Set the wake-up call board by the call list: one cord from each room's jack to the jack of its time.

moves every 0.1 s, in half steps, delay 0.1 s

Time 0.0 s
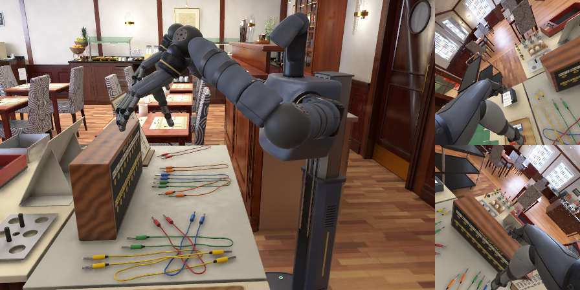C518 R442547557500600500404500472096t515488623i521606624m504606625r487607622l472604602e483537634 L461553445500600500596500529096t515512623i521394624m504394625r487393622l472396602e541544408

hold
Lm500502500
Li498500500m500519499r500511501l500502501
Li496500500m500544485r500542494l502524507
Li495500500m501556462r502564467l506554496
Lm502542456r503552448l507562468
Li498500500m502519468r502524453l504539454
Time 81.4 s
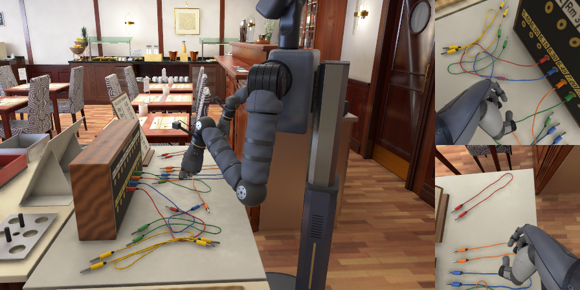C518 R495626646440565454518567572011t517528606i517566608m507543574r490540566l479539559e582539679 L470626546465565567514433573011t517471607i517434608m506457574r490460566l478461560e532614475

L499502496496496501500
L494506489493490501500
L490508481489484503500
L488510473486480503500
L483514466483476503500
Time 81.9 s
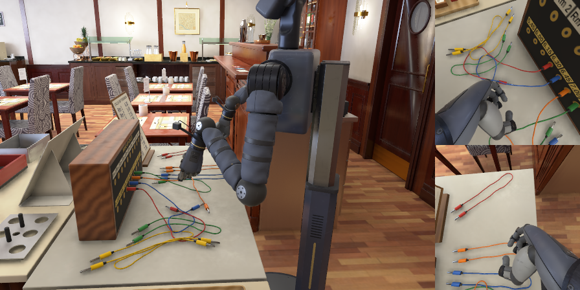C518 R495626646440565454518567572011t517528606i517566608m507543574r490540566l479539559e582539679 L468628542458569559508438578011t517471607i517434608m506457574r490460566l478461560e532614477

L479516459482474501500
L479516456480474500500e484500507
L478516454477472500500e487500513
L478518454477472500500e515506538
L478518457479472498500e536510563
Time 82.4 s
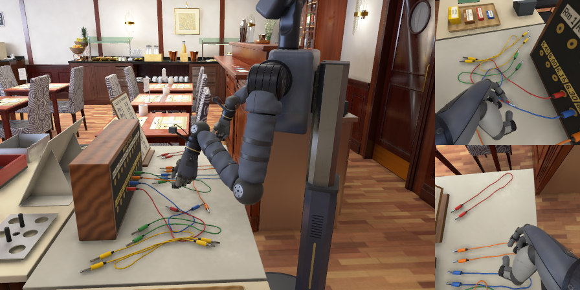C518 R495626646440565454518567572011t517528606i517566608m507543574r490540566l479539559e582539679 L462632530446578532487454588011t517471607i517434608m506457574r490460566l478461560e529615479

L479518456479472495500e533508568
L481516454479472495500e522502563
L479518453479472495500e511500557
L478518454480472494500e499498554
L478518454480472491500e489494549
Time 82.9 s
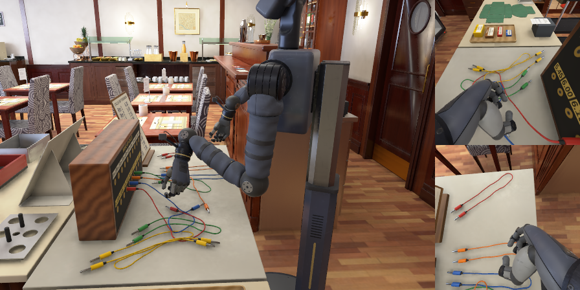C518 R495626646440565454518567572011t517528606i517566608m507543574r490540566l479539559e582539679 L456637517444583505464471589011t517471607i517434608m506457574r490460566l478461560e536616496

L479518456480474491500e481492546
L479522459480474491500e474492539
L479526462483474491500e467492532
L481532466486478491500e464490521
L483536474487482493500e466492511
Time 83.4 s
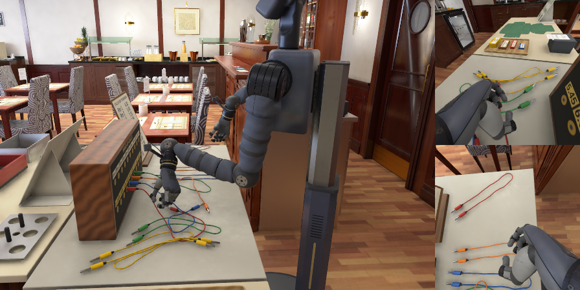C518 R495626646440565454518567572011t517528606i517566608m507543574r490540566l479539559e582539679 L450644503456586474439492579011t517471607i517434608m506457574r490460566l478461560e530614507

L487536484490486493500e467494504
L493530490493490496500e473496498
L497516494497494497500
L499504499
hold
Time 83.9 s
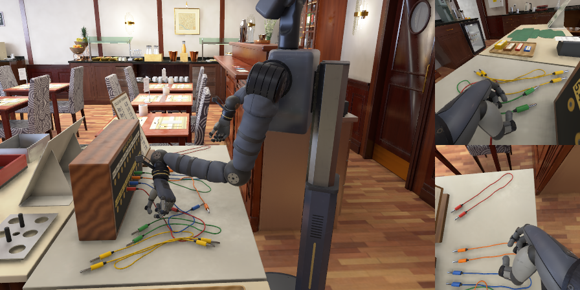C518 R495626646440565454518567572011t517528606i517566608m507543574r490540566l479539559e582539679 L448652499463586464431500572011t517471607i517434608m506457574r490460566l478461560e523612508

hold
L489506489500502500500e490502481
L479510476499504501500e482502464
L474514470500506503500e481500460
L476520473501506501500e485500470
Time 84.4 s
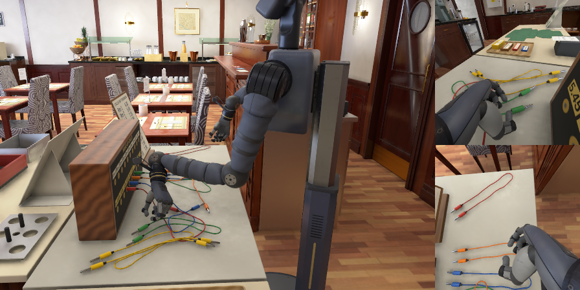C518 R495626646440565454518567572011t517528606i517566608m507543574r490540566l479539559e582539679 L445653496462585465432500574011t517471607i517434608m506457574r490460566l478461560e520613505

L486526483
L494530494
L500528500
L501522501
L500518500
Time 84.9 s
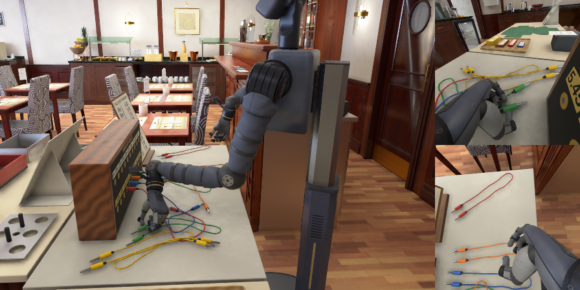C518 R495626646440565454518567572011t517528606i517566608m507543574r490540566l479539559e582539679 L442660493461585466434500575011t517471607i517434608m506457574r490460566l478461560e518612501

L500514500
L500508500
hold
hold
Li500501500
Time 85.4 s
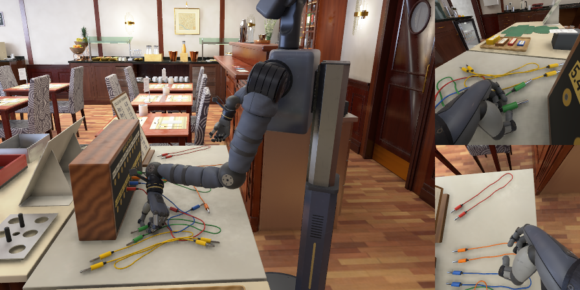C518 R495626646440565454518567572011t517528606i517566608m507543574r490540566l479539559e582539679 L443662493461586466434500575011t517471607i517434608m506457574r490460566l478461560e517612502

Lt500495500i500505500
hold
Li501505500
Li501505500
Lt500504500i501505500
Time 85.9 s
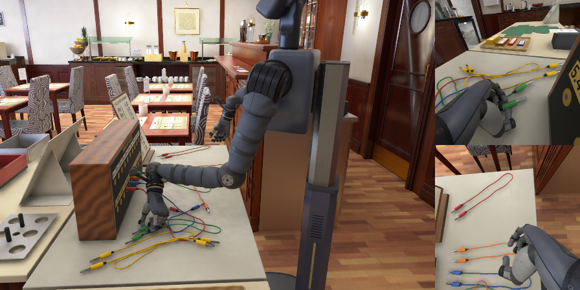C518 R495626646440565454518567572011t517528606i517566608m507543574r490540566l479539559e582539679 L443662493461586466434500575005t518467607i518438608m506457574r490460566l478461560e517612502

Li501505500
Lt500499498i500503498
Lt501489495i502509494m500500497r500499498l501499498
Lt502482492i503514491r500500497
Lt502482491i503516490m500500497l501499497
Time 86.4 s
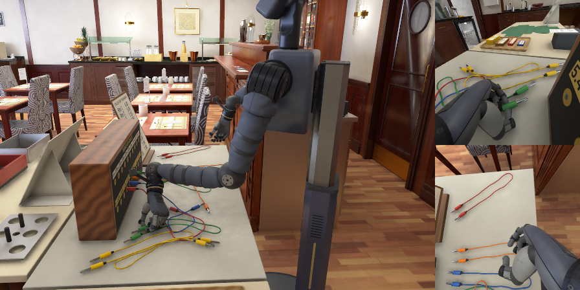C518 R495626646440565454518567572011t517528606i517566608m507543574r490540566l479539559e582539679 L443662493461586466434500575002t518467605i519443607m506457573r490459565l479461559e517612502

Lm500500497r500500497
Lt502482491m500500497l501500498
Li503516490m500500497r500500497l500500498
Li503517489m500500497r500500497l500500498
hold
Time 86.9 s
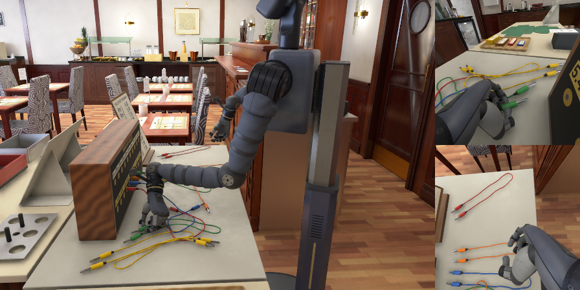C518 R495626646440565454518567572011t517528606i517566608m507543574r490540566l479539559e582539679 L443662493461586466434500575001t518465606i519443608m506456569r490459563l479460556e518612502

Lt502482490m500500497r500500497l500499498
hold
Li503518489m500500497r500499497l500499498
hold
Lm500499498r500499497l500499498
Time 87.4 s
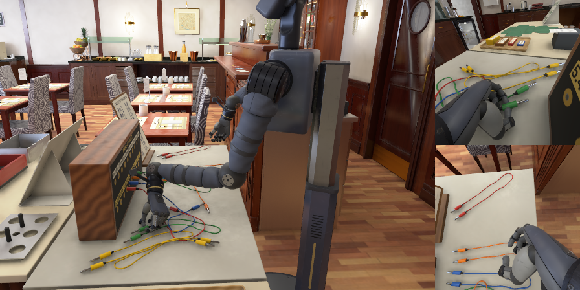C518 R495626646440565454518567572011t517528606i517566608m507543574r490540566l479539559e582539679 L443662493461586466434500575001t517465606i519443608m506456564r490458559l478459553e518612502

hold
hold
L499492501m500499500r500499498
L500472500501502501500
L500446500503504503500
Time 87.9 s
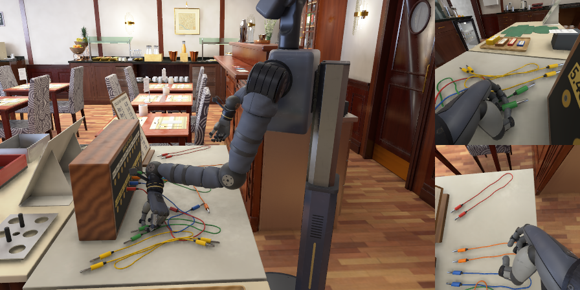C518 R495626646440565454518567572011t517528606i517566608m507543574r490540566l479539559e582539679 L443661493461586466434500575001t517465606i518443608m506455563r490458557l478458551e518612502

L504428501504506504500
L508428509510510507500e519506482
L507438518515516513500e527508479
L505458528520522514500e533508485
L505478534521524513500
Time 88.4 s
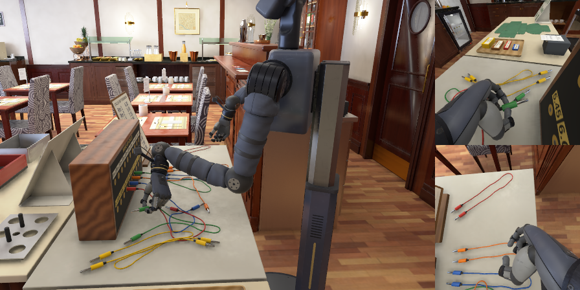C518 R495626646440565454518567572011t517528606i517566608m507543574r490540566l479539559e582539679 L443643497451585480444487581002t517465606i518443608m506455563r490457556l478458551e523614498

L507488535522522512500
L507490538522522512500
L507492538524524510500
L505492537524524510500
L505490534525524509500
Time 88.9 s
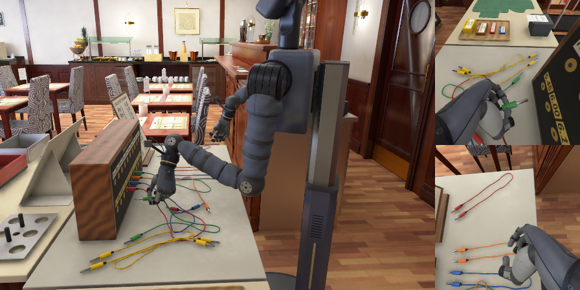C518 R495626646440565454518567572011t517528606i517566608m507543574r490540566l479539559e582539679 L445640507442581508463465586002t517465606i518443608m506455563r490457556l478458551e533616496

L507490535527524507500e524502482
L502492534527524507500e516502471
L495496532525524506500e503500460
L486508525523520503500e489498452
L471522517520518503500e478496449
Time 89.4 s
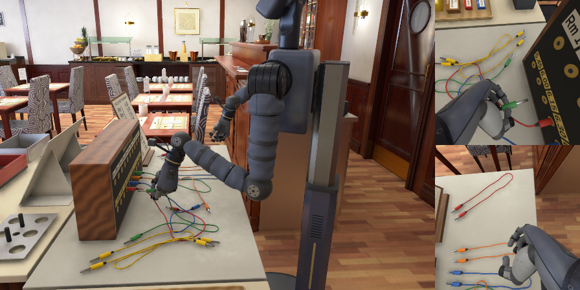C518 R495626646440565454518567572011t517528606i517566608m507543574r490540566l479539559e582539679 L445637519442569542487441580001t517465606i518443608m506455563r490457556l478458551e538616489

L466528508516514502500e472494452
L469526500511508500500e468492456
L480516497506504500500e478492469
L493506498
hold
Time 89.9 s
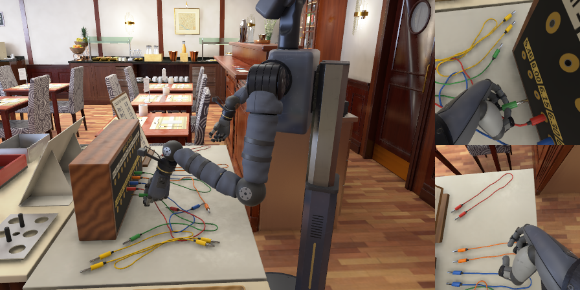C518 R495626646440565454518567572011t517528606i517566608m507543574r490540566l479539559e582539679 L438643521446564554495433574001t517465606i518443608m506455563r490457556l478458551e531615477

hold
hold
hold
hold
L489498494
L478498488
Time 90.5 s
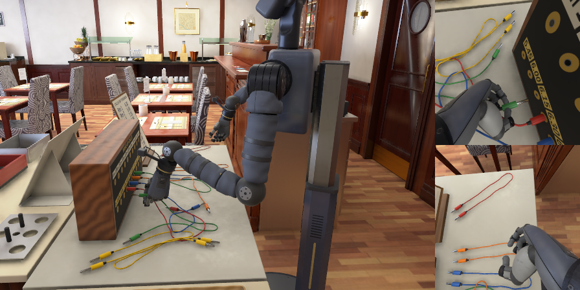C518 R495626646440565454518567572011t517528606i517566608m507543574r490540566l479539559e582539679 L438643521446564554495433574001t517465606i518443608m506455563r490457556l478458551e531614477

L477498491
L482500496
L484498498
L486498500
L489498500
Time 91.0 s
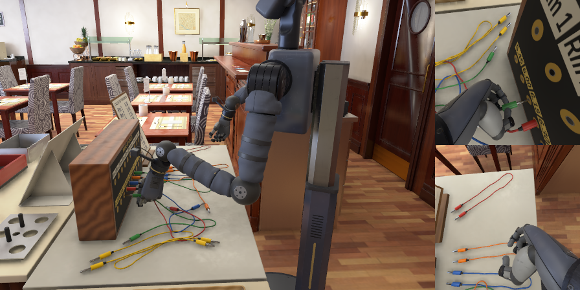C518 R495626646440565454518567572011t517528606i517566608m507543574r490540566l479539559e582539679 L432642519446564554495433574001t517465606i518443608m506455563r490457556l478458551e527614478

L490498498
L490496498
L492496500
L494496500
hold
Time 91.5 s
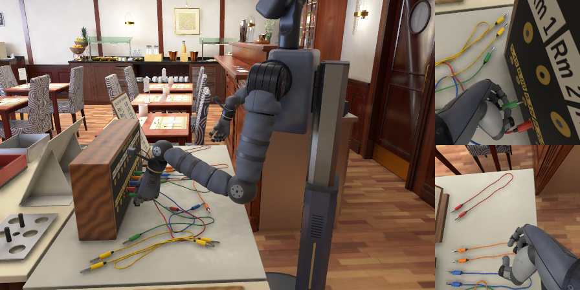C518 R495626646440565454518567572011t517528606i517566608m507543574r490540566l479539559e582539679 L430642519446564554495433574001t517465606i518443608m506455563r490457556l478458551e525614478

hold
hold
L490498501
L482496501
L477492500
L482490498
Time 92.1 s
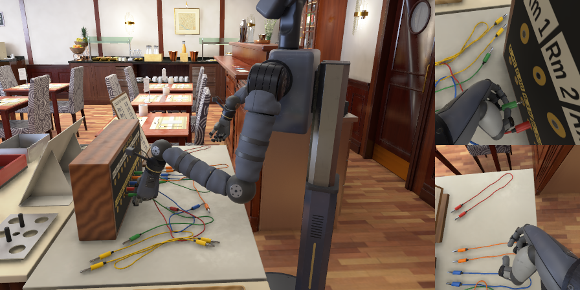C518 R495626646440565454518567572011t517528606i517566608m507543574r490540566l479539559e582539679 L428642519446564554495433574001t517465606i518443608m506455563r490457556l478458551e523613479

L483492494
L480496491
L477500491
L477504494
L476506498
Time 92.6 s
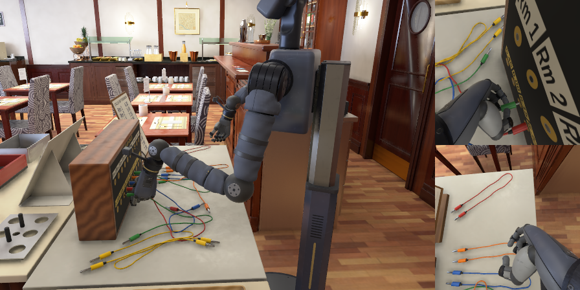C518 R496626646440565454517567572011t517528606i517566608m507543574r490540566l479539559e582539679 L426642519446564554494433574001t514465606i518443609m506455563r490457556l478458551e521613479

L476506501
L473504504
L470500507
L470496507
L473494504e477494497
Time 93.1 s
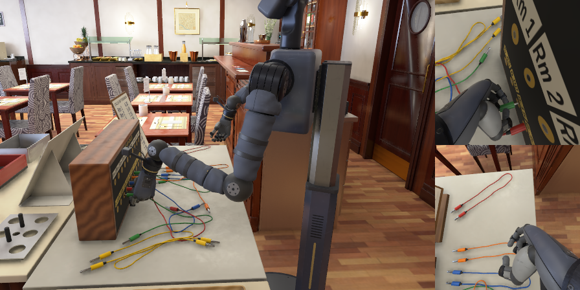C518 R496626646440565454517567572011t517528606i517566608m507543574r490540566l479539559e582539679 L426642519446564554494433574001t513465605i518443608m506455563r490457556l478458551e520613481

L480494500e485494493
L487496496
L497498497
L507498499
L508498500
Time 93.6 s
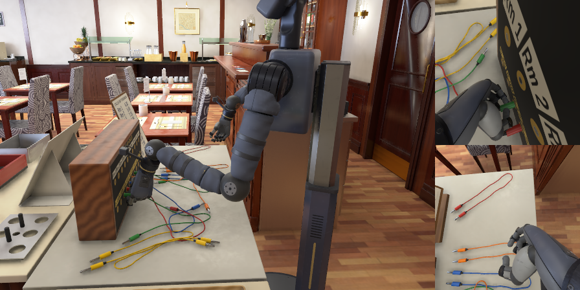C518 R496626646440565454518567572011t517528606i517566608m507543574r490540566l479539559e582539679 L423642519445564554494433574001t514465605i518442609m506455563r490457556l478458551e519612480

hold
hold
Lt503486493i503515491
Lt501495498i501506497
Lt500501500i500499500
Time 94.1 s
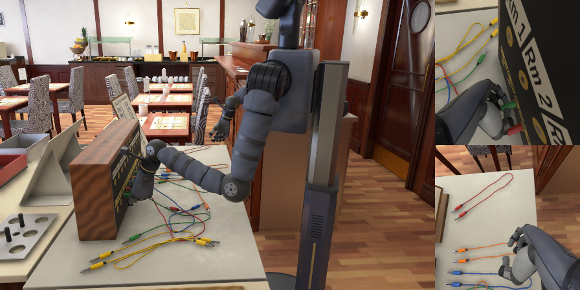C518 R495626646440565454518567572011t517528606i517566608m507543574r490540566l479539559e582539679 L424642519446564554495433574001t516465606i518442609m506455563r490457556l478458551e520613479

Lt499503500i499498499
Lt500503500i500497499
Lt500504500i500497500
Lt501506500i499493499m500501505r500502503l501502502
Lt501503500i499495499m500502507r500501503l500501503
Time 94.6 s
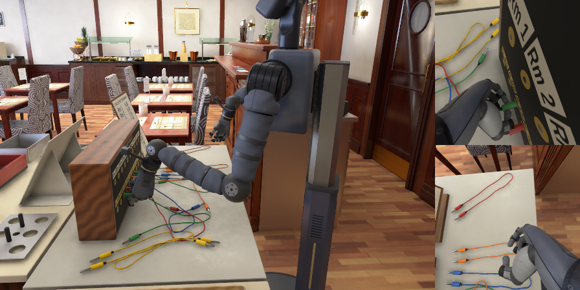C518 R495626646440565454518567572011t517528606i517566608m507543574r490540566l479539559e582539679 L425641519446564554495433574007t515469606i518439609m506455563r490457556l478458551e520613479

Lt502501500m500502507r500502507l501502505
Lm500500506r500500504l500501503
L500500500m500500504r500500504l501502503
Li500501500m500500503r500500502l501501503
L501498499m500500502r500500502
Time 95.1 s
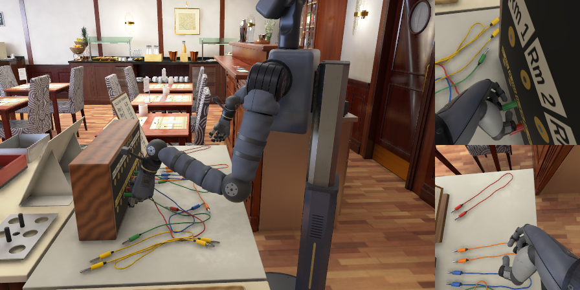C518 R495626646440565454518567572011t517528606i517566608m507543574r490540566l479539559e582539679 L425641519446564554495433574012t517472606i517434608m506457572r490459563l478461556e520613479

L516490493500502500500r500500502
L531480486497502500500l500500501
L548468481496504499500r500501501
L561462480494506500500r500501501e534502467
L571468487486514500500e536498459
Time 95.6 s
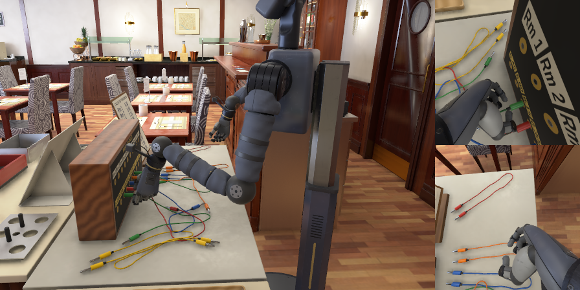C518 R495626646440565454518567572011t517528606i517566608m507543574r490540566l479539559e582539679 L429638517446565554496434575011t517471606i517435608m506457574r490459565l479461559e525613476

L574478495479520501500e534496461
L564494502476524501500
L554510509473526501500
L547518511473526504500
L545518512474526505500
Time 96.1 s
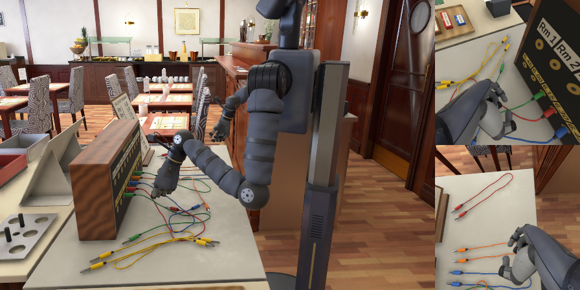C518 R495626646440565454518567572011t517528606i517566608m507543574r490540566l479539559e582539679 L448633515454573551510448585011t517471606i517435608m506457574r490460566l479462559e533612466

L545518512474526505500
L545516512474526508500e512490472
L545516512476526510500e513488470
L545518512476526510500e514490475
L544520513477524511500e514490478
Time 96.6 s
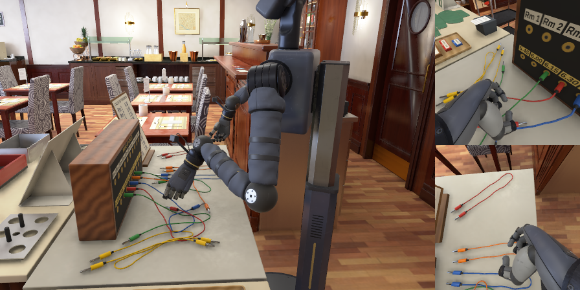C518 R495626646440565454518567572011t517528606i517566608m507543574r490540566l479539559e582539679 L462639518461583540537474589011t517471606i517435608m506457574r490460566l479462559e537610459

L539522512479524512500
L528532512483522511500
L517540512484518510500
L506540509489514508500
L498534507493510504500
